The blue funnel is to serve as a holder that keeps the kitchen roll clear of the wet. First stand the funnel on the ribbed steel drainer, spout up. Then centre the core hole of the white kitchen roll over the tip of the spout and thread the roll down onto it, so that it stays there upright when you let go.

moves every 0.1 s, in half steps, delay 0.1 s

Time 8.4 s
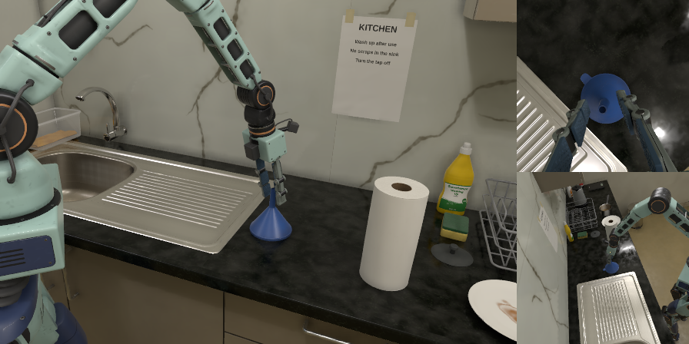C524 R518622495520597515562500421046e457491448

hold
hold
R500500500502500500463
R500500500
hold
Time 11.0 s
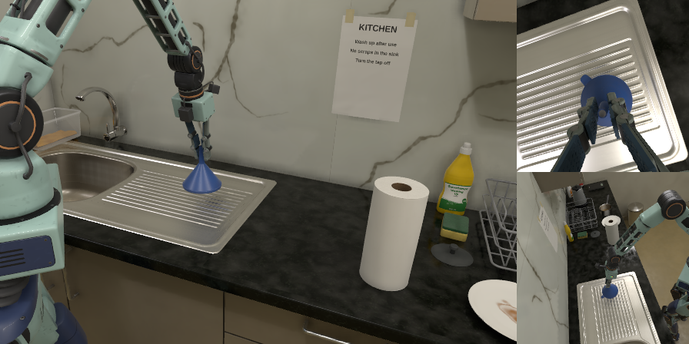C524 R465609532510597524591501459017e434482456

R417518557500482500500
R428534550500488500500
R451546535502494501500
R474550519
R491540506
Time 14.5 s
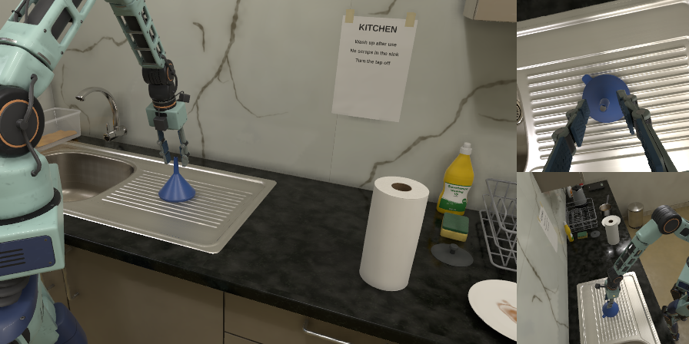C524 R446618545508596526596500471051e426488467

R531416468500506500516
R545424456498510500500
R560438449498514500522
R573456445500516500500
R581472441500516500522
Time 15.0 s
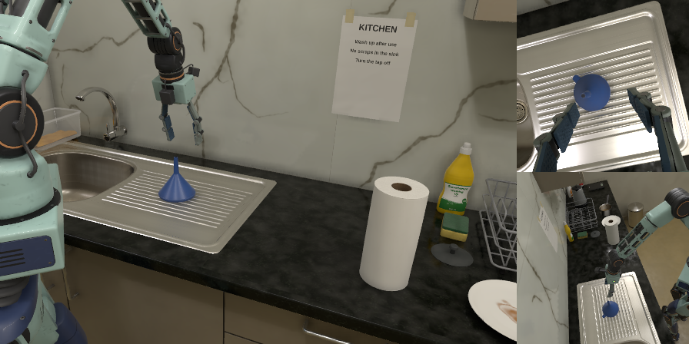C524 R454599536509596525594500465080e426477452

R586484438500518500500
R584488439500520498522
R586490438500522498500
R586488440500522500519
R586490438500522500500
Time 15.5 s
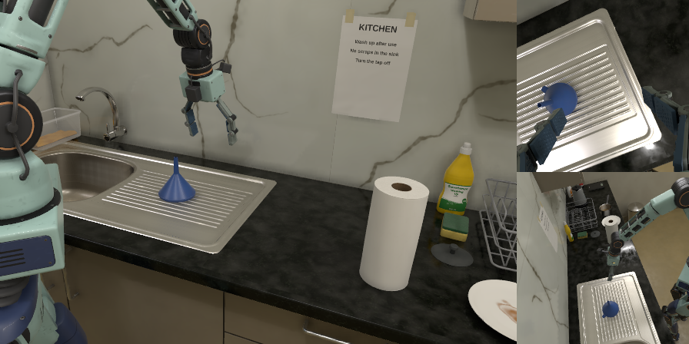C524 R479593518515596523585500447120e431473442

R584490439500524498512
R584488439500524498500
R584488439500524498500
R586490438500524498500
R584490441500524498500
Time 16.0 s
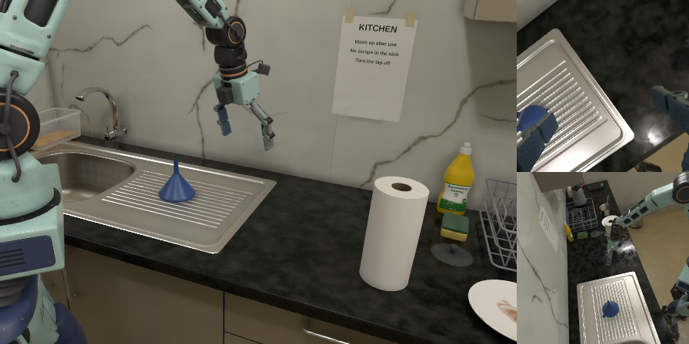C524 R502589501520596520571500430138e436473437

R584490439500524500500
R586488438500524498500
R586488438500524498500
R584488441501522498500
R584490439501522498500
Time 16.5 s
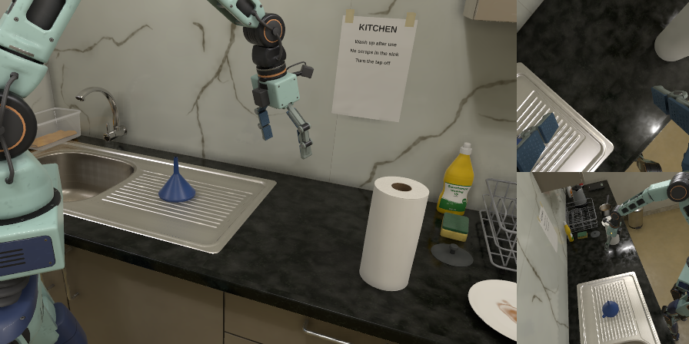C524 R526586484524596515553500415138e444475434

R585490436500522498500
R584488439500520498500
R584488441500518498500
R586488438500516498500
R584492439500516500500
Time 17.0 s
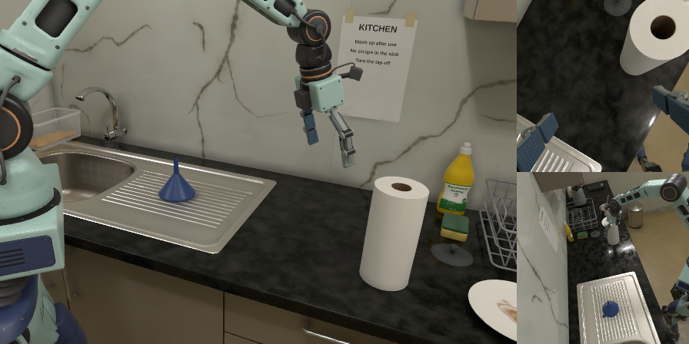C524 R549583467528596510536500407138e455481432

R584496441501514498500
R583500445501512498500
R571508454500508498500
R558518466
R537524481
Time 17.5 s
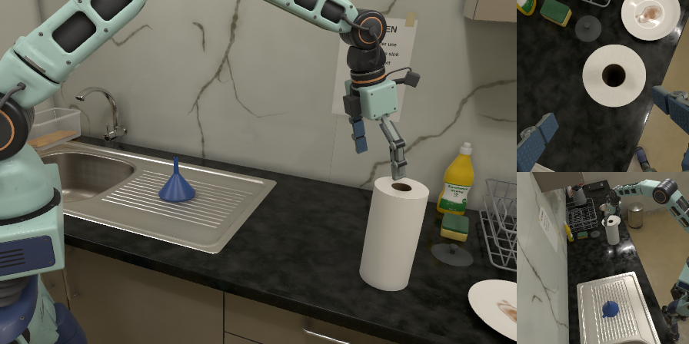C524 R572583452528596507524500403138e469493428

R521522493
R508512500
R502504501
hold
hold
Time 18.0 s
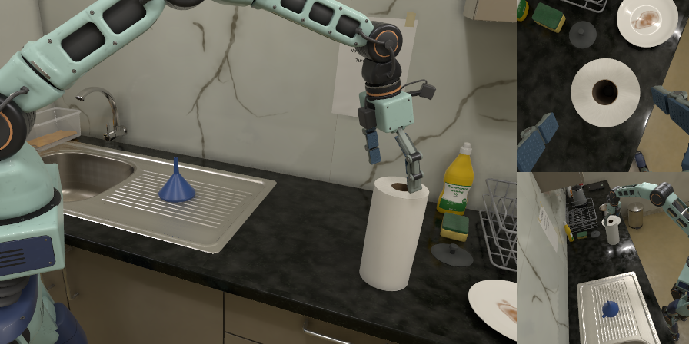C524 R577587449529595507524500403138e474498427

R504512499
R510526498
R516544496
R520554497
R521558501
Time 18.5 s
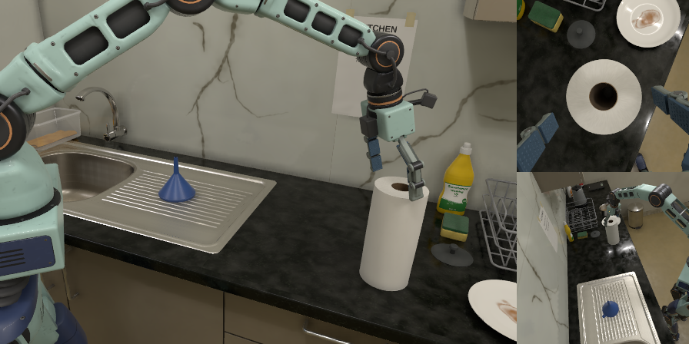C524 R579593448529595507524500403138e476502427

R517556502500502500500
R513544503
R511530502
R504514501
hold
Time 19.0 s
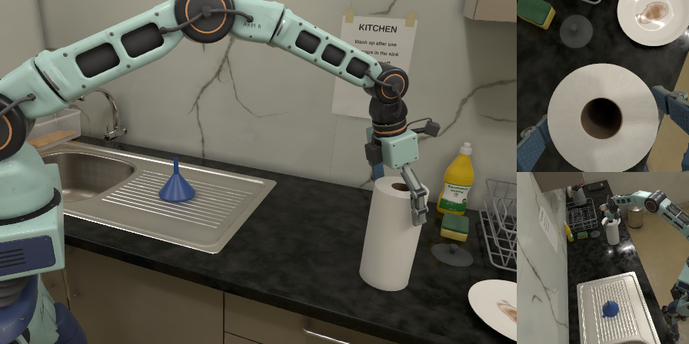C524 R583606449529596506523500403138e482512428

R500498500
R500500500500500500460
R500500500500500500460
R500500500500500500460
R500500500500500500464
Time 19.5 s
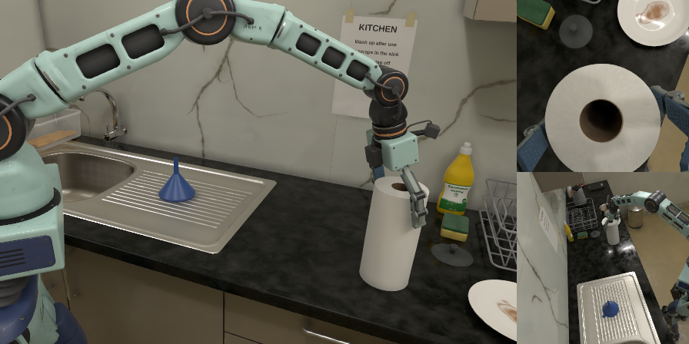C524 R584606449529596507523500403129e482512428

hold
hold
R500502500
hold
hold
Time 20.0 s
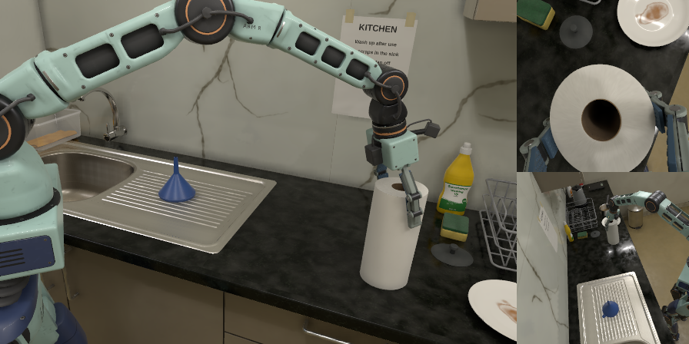C524 R584606449529595506523500403099e482512428

hold
R500486500500500500492
R498466500
R499440502
R493422504500500500505
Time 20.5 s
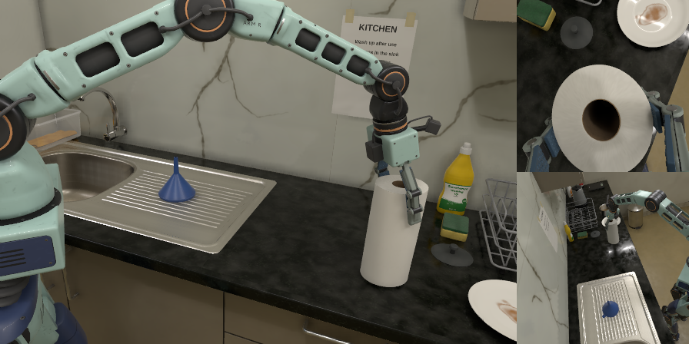C524 R583604449529596506523499403096e481510428

R484406512500498500500
R474400519500494500500
R456406531500490500500
R442418541500488500500
R430438550500486500500
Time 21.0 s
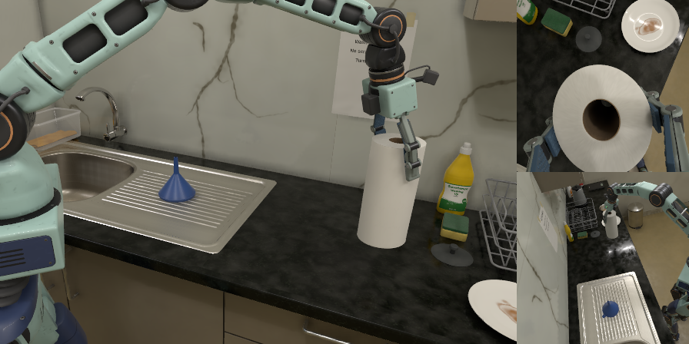C524 R577578453529595508528500404095e472497428

R419454557500482502500
R414472560499480502500
R412482562499480502500
R411492565500478502500
R410496563500478502500
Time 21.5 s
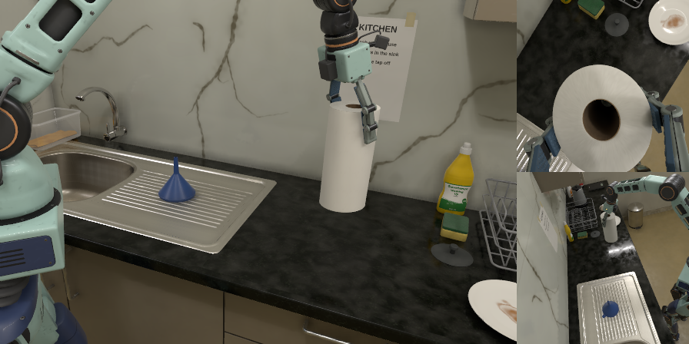C524 R555567469528595512543499410095e456481430

R410500561500476502500
R410500563500474502500
R411498565500474500500
R410498563500476500500
R408500563500476502500
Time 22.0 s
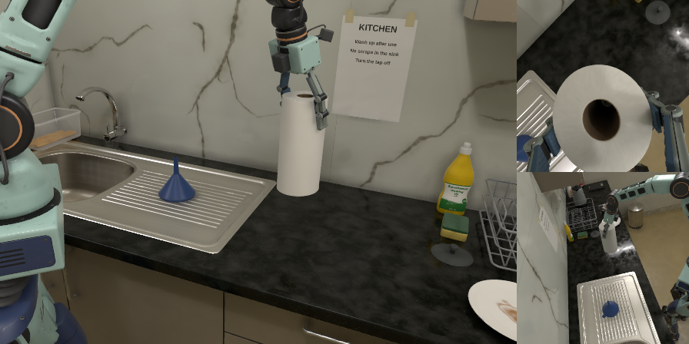C524 R530567486524595518563499422095e442473430

R410500563500474502500
R412498562500474502500
R408498563500476502500
R410500563498476500500
R412500562500476500500
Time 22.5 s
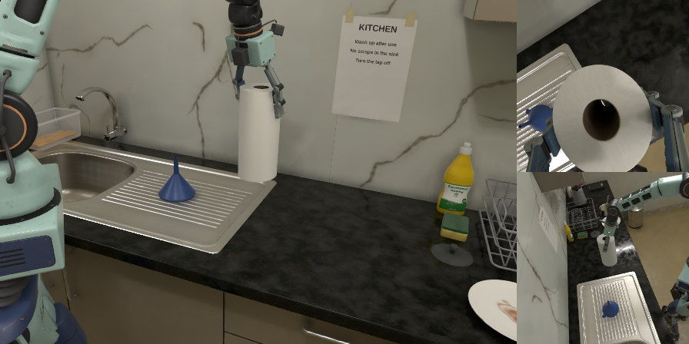C524 R505567504519595524579499439095e433469430

R408498563500476502500
R410498563500478502500
R411498565500480502500
R410500563500482500500
R412500560500482500500
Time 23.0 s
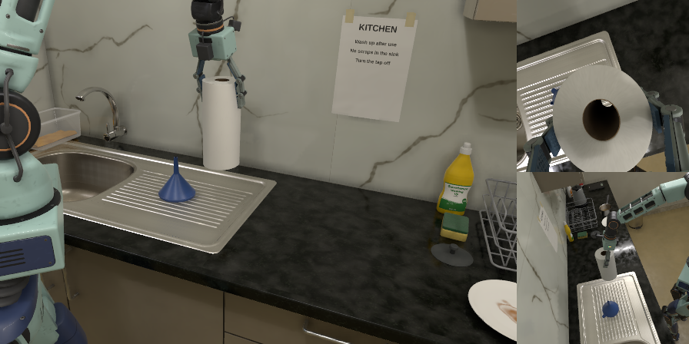C524 R480567522513595527591499458095e427468434

R412498562500484502500
R411500565500488502500
R414502560502492500500e477508532
R422506554502494500500
R436512542
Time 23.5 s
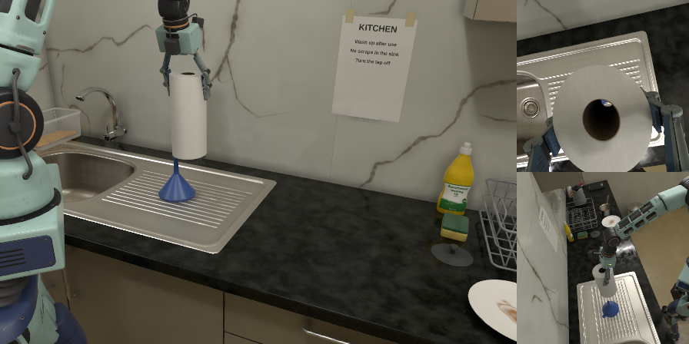C524 R456567539510596528595499470095e423470441

R461516528
R479520513
R493512504
hold
hold
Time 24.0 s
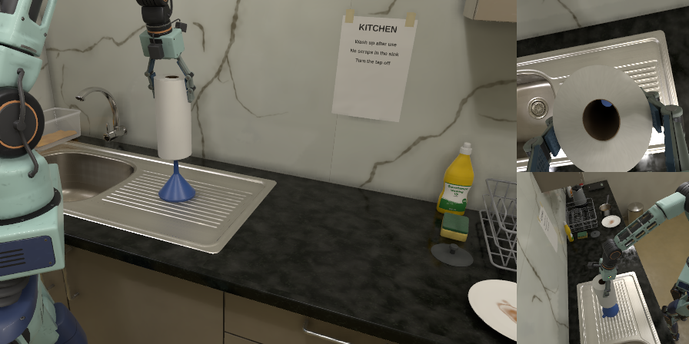C524 R446572546510595528596499471095e421472446

R500512500
R500528500
R500536500
R500538500
R500538500
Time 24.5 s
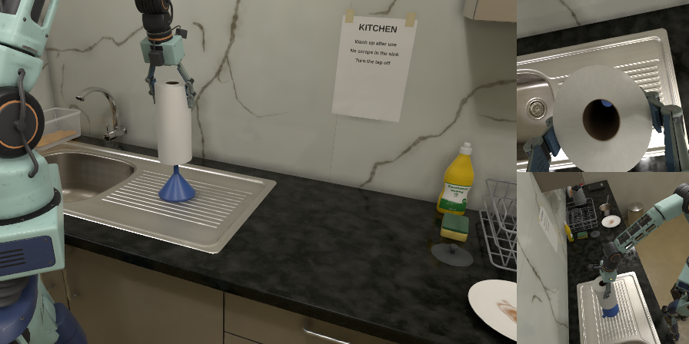C524 R446577546509595528596499471095e422473448

R500538500
R500536500
R500534498
R501528498
R502520500
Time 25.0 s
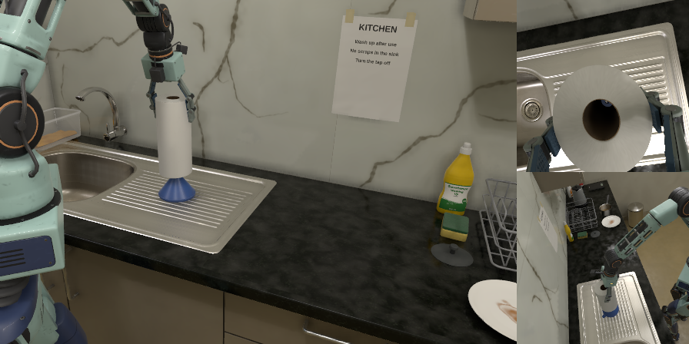C524 R446587546509595528596499471095e423476452

R500514500
R500512498
hold
R500504498
hold
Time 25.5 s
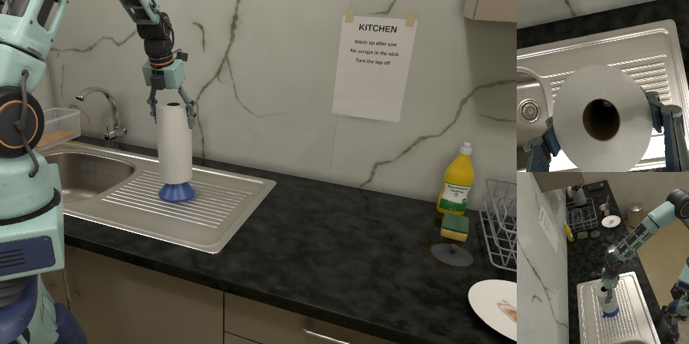C524 R446591546509595529596499471095e423477454

hold
R500506500498500500510
R500510500498500500507
R500512500
R500506502500500500504
R500504502
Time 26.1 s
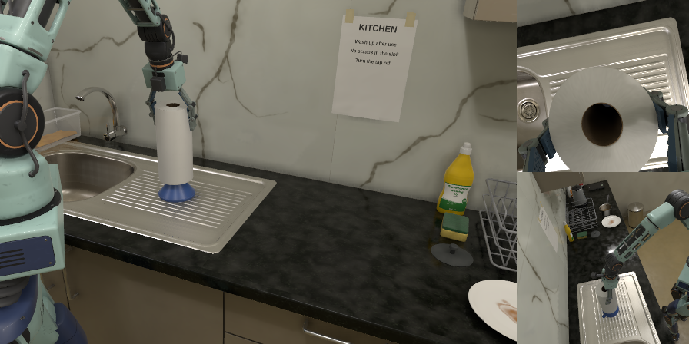C524 R446593546509596528596499471102e424478455

R500504502
hold
R502502500500500500503
R500504500
R498504500
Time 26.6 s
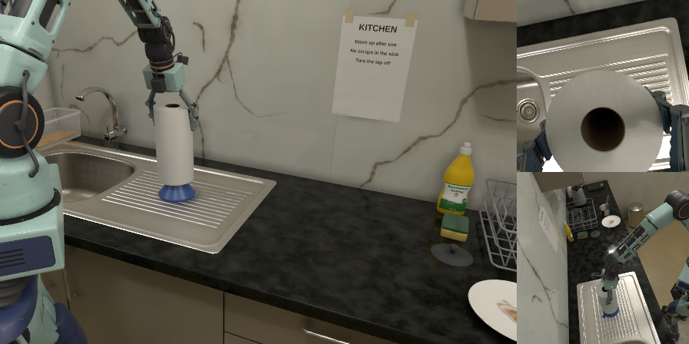C524 R446593546509596528596499471108e424478455

R496502501
R496502501500500500503
R496502501
R497502503
R497502503
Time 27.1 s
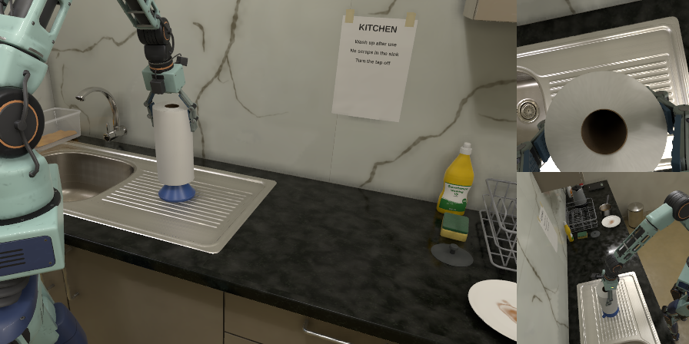C524 R445594546509596528596499471111e424478456

R496502501
R496500501
R496500501500500500527
hold
R500500500
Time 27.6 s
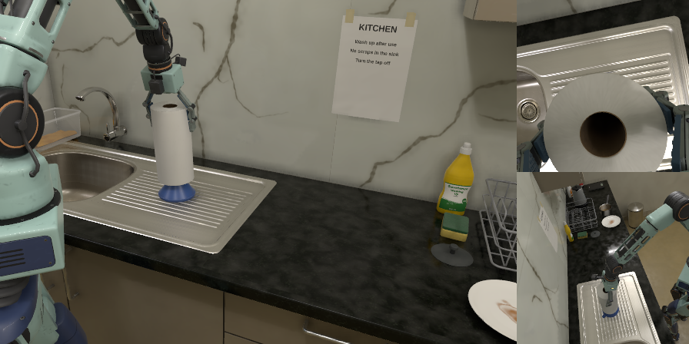C524 R444595547509596528596499471112e423479456

hold
hold
hold
hold
hold
R499486496
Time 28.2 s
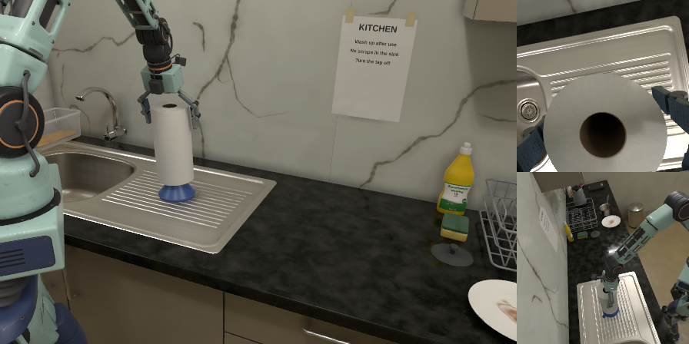C524 R444595547509596528596499471138e423479456

R498468490
R494448485
R493432481
R492416475
R491408473
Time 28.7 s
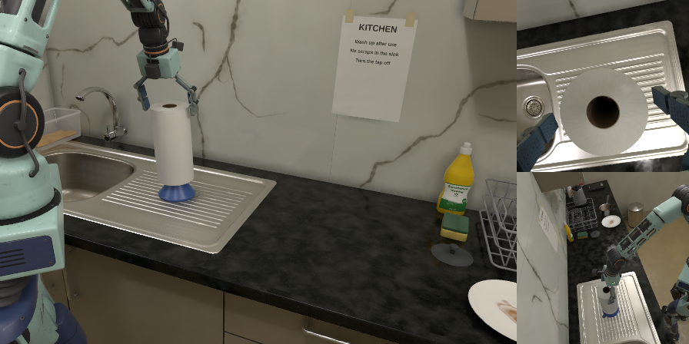C524 R443582543509595528596499471138e421474449

R492414475
R493428479
R495450487
R498468490
R499484496
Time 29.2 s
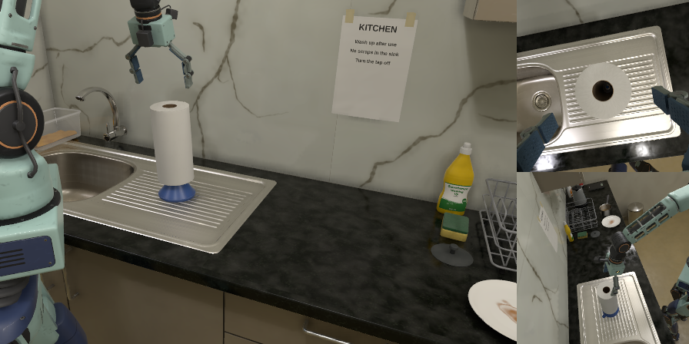C524 R441562537509595528596499471138e416467437

hold
hold
hold
hold
hold
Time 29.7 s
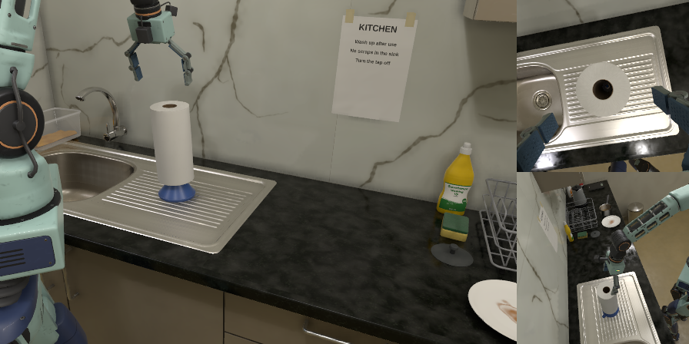C524 R441561537509596528596499471138e416467436

hold
hold
hold
hold
hold
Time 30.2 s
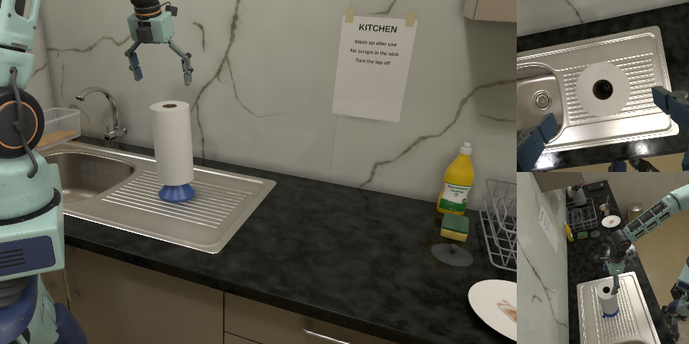C524 R441561537509596528596499471138e416467436

done
